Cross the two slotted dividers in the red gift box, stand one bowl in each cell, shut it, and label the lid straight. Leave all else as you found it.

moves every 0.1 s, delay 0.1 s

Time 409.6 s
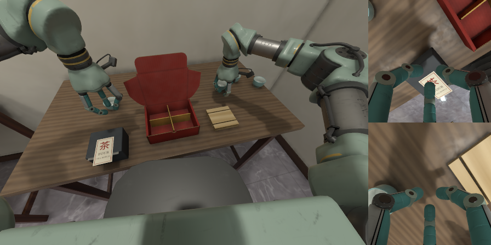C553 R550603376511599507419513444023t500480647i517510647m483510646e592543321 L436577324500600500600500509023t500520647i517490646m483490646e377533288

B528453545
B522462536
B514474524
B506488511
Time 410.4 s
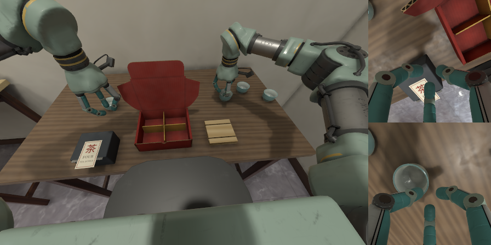C553 R550602376512599508419514443023t500480647i517510647m483510646e593543321 L436577324500600500600500509023t500520647i517490646m483490646e378533288

hold
hold
hold
hold
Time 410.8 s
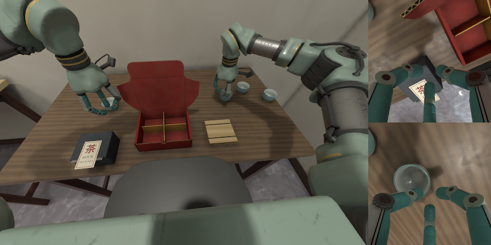C553 R550602376511599507419513443023t500480647i517510647m483510646e592543320 L435578324500600500600500509023t500520647i517490646m483490646e377533287

hold
hold
hold
R499507502500499500500
R497515505501498500500
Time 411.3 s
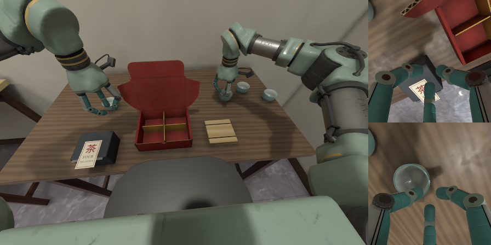C553 R550602376511599508419514443023t500480647i517510647m483510646e593543321 L435578324500600500600500509023t500520647i517490646m483490646e377533287

R498520505
R499518504
R501513501
R501510500
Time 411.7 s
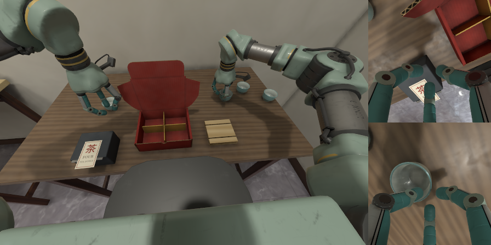C553 R549609378511599508420514442023t500480647i517510647m483510646e591547322 L435578324500600500600500509023t500520647i517490646m483490646e377533287

R501506499
R501504499t500505500i496498500m503498500
Rt500506500m504498500
R501501499t500506500i496498500m504498500
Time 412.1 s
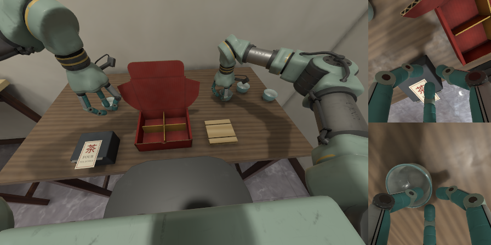C553 R549611378511599508420514442020t500483647i516509647m484509646e591549322 L435577324500600500600500509023t500520647i517490646m483490646e377533287

Rt500506500i495498500m504498500
Rt500506500i496498500m504498500
R500499499t500506500i495497500m504497500
Ri495497500m504497500
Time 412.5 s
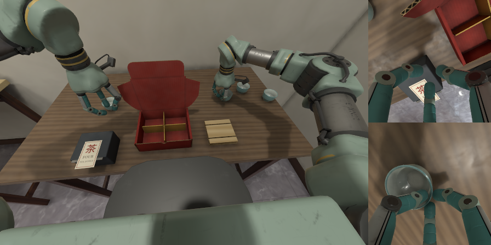C553 R550612378511599509420514442008t500490647i511507647m489507647e592549322 L435578324500600500600500509023t500520647i517490646m483490646e377533287

Rt500502499i499499499m500499500
Rt500510494i490493493m510494494
R500496499t500518489i481488486m519489486
R500490498m519489487
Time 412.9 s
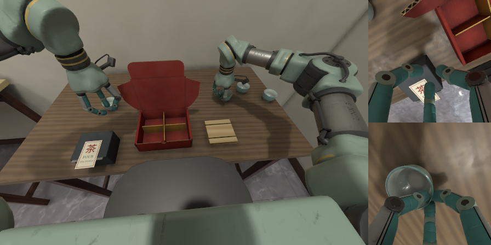C553 R550612378511599508420514442002t500492647i507506646m492506646e591549322 L435578324500600500600500509023t500520647i517490646m483490646e377533287

R498479495t500516491i487489490m516489489
R495470490500501500500i489488491
R489466477500504501500
R484467463499507502500t500517490i488487490m516488488
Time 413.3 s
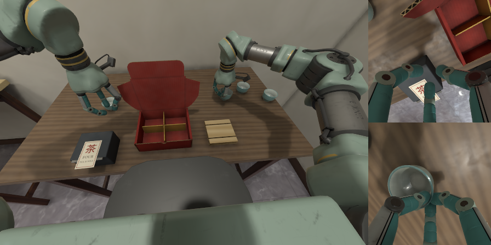C553 R548605376511599508419514443000t500493646i505506645m493506645e592544321 L435578324500600500600500509023t500520647i517490646m483490646e377533287

R480470452499508502500t500519489i485486488m518486486
R479472448499509502500t500521487i483484486m521485484
R478473446499509503500t500522486i483484484m522484482
R478474446499510503500
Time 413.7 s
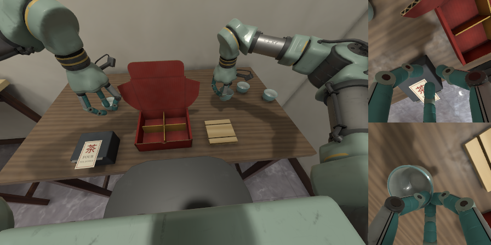C553 R541595361510599507414512450000t500493647i505505645m493505645e596539319 L435577324500600500600500509023t500520647i517490646m483490646e377533287

R477475448499509503500i483483485
R474478450499509502500
R469482454499509503500
R464486458498510503500
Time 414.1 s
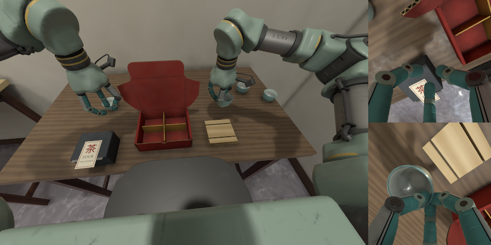C553 R533587343507600506409509460000t500493647i505505645m493505645e594537319 L435577324500600500600500509023t500520647i517490646m483490646e377533287

R458492463498510503500i484483485m521484482
R454497467498510502500
R449502472498510502500
R446505475499510502500
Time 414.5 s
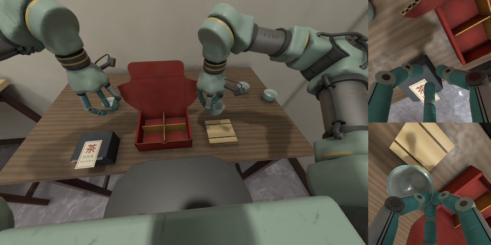C553 R518585330505600503404505472000t500493647i505505645m493505645e582539325 L435578324500600500600500509023t500520647i517490646m483490646e377533287

R443507477499510503500t499522486i485482486
R442507478499510503500
R442508478498510503500
R446507479499509503500t499522486i486482486m520483483
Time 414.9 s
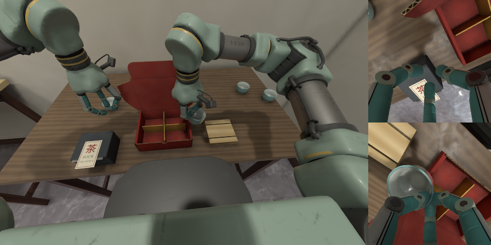C553 R498588323502600501401502484000t500492647i505505645m493505645e563543329 L436578324500600500600500509023t500520647i517490646m483490646e377533287

R463505485499506502500
R482501492
hold
hold
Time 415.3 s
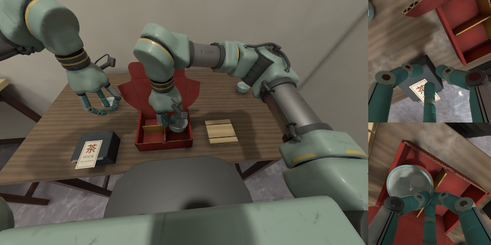C553 R486589318501600500400501491000t500492647i505505645m493505645e553546330 L436578324500600500600500509023t500520647i517490646m483490646e378533288

Rt499522485i487482487
hold
hold
R501506499
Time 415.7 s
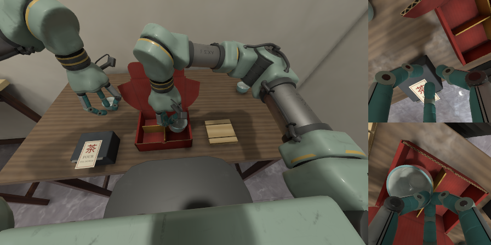C553 R486589318500600500400500490000t500492647i505505645m493505645e553546330 L436578324500600500600500509023t500520647i517490646m483490646e377533287

R502514500500501500500
R503525500t499523485i488482487m519483483
R502531500
R502536499
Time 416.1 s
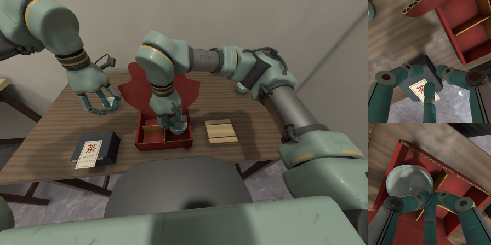C553 R486595318500600500400500491000t500492647i505505645m493505645e554551330 L436578324500600500600500509023t500520647i517490646m483490646e377533288

R501537499
R501530499t499523485i489482488
R501521499t499523484e501522498
R501511499t499523485e502512499
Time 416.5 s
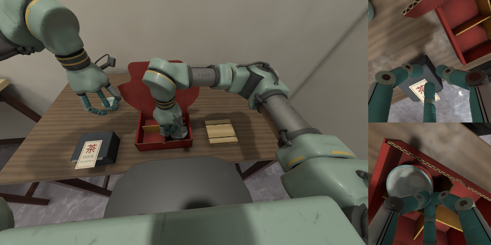C553 R486608318500600500400500491000t500492647i505505645m493505645e554560329 L436578324500600500600500509023t500520647i517490646m483490646e377533287

R501506499t499518489i489489492m515488488e500509499
R501503499t500506497i497495498m505495497e502503500
R502502499t500499500i501500500m499500500
Rt500498500i502501500m498501500
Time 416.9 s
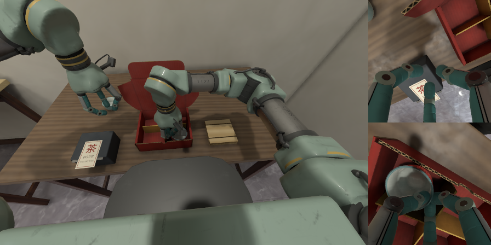C553 R486610318500600500400500491001t500491647i505505645m492505646e554562329 L436578324500600500600500509023t500520647i517490646m483490646e377533288

Rt500497499i503501499m498501499
R501499499t500497500i504501500m497501500
Rt500497500i503501500m498501500
Rm499500500
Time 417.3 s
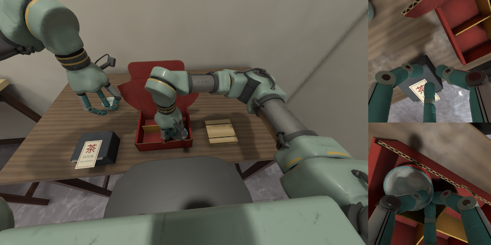C553 R486610318500600500400500491008t500488647i509507645m489507645e555562329 L436577324500600500600500509023t500520647i517490646m483490646e377533287

Rm501499500
hold
R501498499 L499496500
R501493499 L488480505
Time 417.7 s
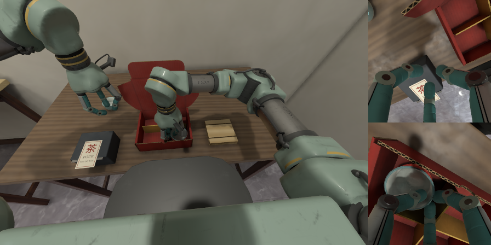C553 R486610318500600500400500491010t500486647i510508645m490506646e555562329 L436577324500600500600500509023t500520647i517490646m483490646e377533287

R502485499 L476465510
R505473501500498500500 L477466509
R511465504500494500500i499499500
R525467512500485499500t500499500i501500500m499501500
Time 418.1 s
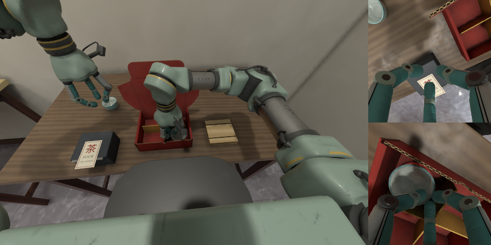C553 R487605319500600500400500490009t500486647i510508645m490506646e556556330 L429568327501600500600499509023t500520647i517490646m483490646e376527284

R539475519499476498500t500495500i505502501m495503501
R550484524498469497500t500494500i507503501m493504501
R554487526497467497500i506502501 L502498499
R554491526497467498500
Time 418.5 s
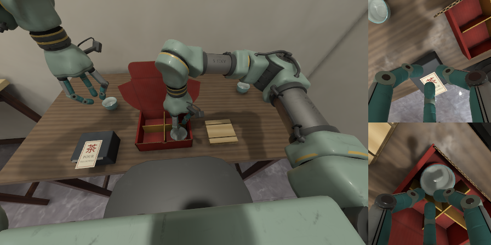C553 R500597325503600499407502463020t500481647i514509646m485509646e570546328 L429568327500600500600500509023t500520647i517490646m483490646e376527284

R554493526497467498500
R553497525497467498500
R552499525496467498500
R551501525496467498500
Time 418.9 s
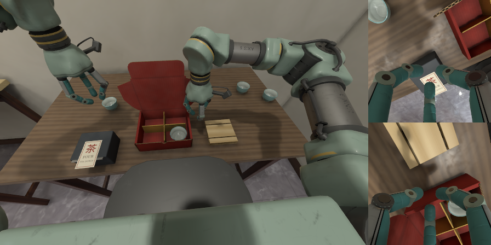C553 R519595334506600497429502430023t500480647i517510646m483510647e586540323 L428568327500600500600500509023t500520647i517490646m483490646e376527284

R552502525496466498500i501500500
R552502526496466498500
R553503525496466498500
R552503525496467498500
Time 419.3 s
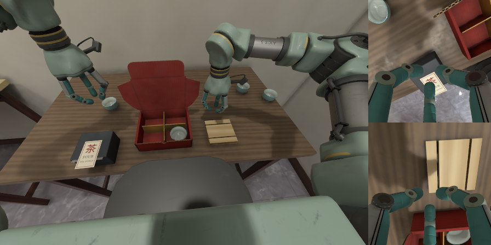C553 R536596344510599494462498407024t500480647i517510646m483510647e596536318 L428568327500600500600500509023t500520647i517490646m483490646e376527283

R553503525496467498500
R552503526495467498500
R552503526495467499500
R552503526494467499500
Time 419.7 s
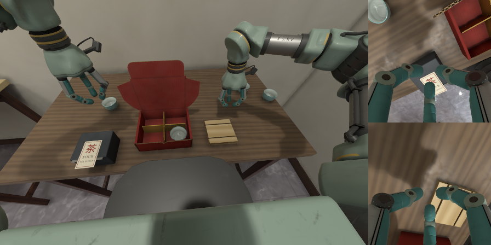C553 R555598353514599493500493400024t500480647i517510646m483510647e603533313 L428568327500600500600500509023t500520647i517490646m483490646e376527284

R553503525494467500500
R553503525493467500500
R552503525493467500500
R552503525493467499500
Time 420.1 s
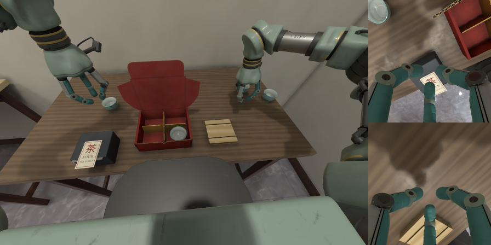C553 R573599362517598491538485409024t500480647i517510646m483510647e606531311 L428568327500600500600500509023t500520647i517490646m483490646e376527284

R552502526493467499500
R552502526493467499500
R551502525492467500500
R551503525492467500500
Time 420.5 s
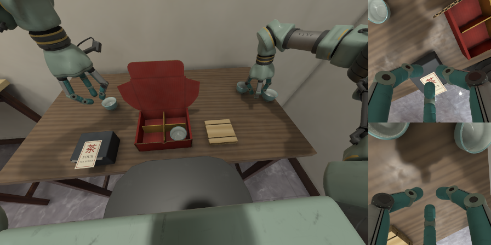C553 R592600371521597489570478432024t500480647i517510646m483510647e604531312 L428568327500600500600500509023t500520647i517490646m483490646e376527283

R549503523493468500500
R534501516496477499500
R517499507498488499500
hold
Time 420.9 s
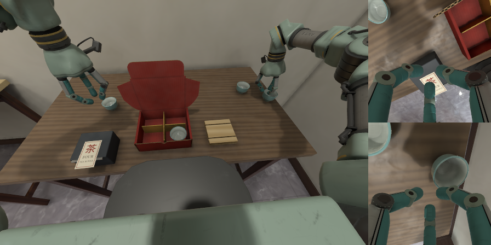C553 R607602378524596489588474460024t500480647i517510646m483510647e600534315 L428568327500600500600500509023t500520647i517490646m483490646e376527283

hold
R499499498
hold
hold
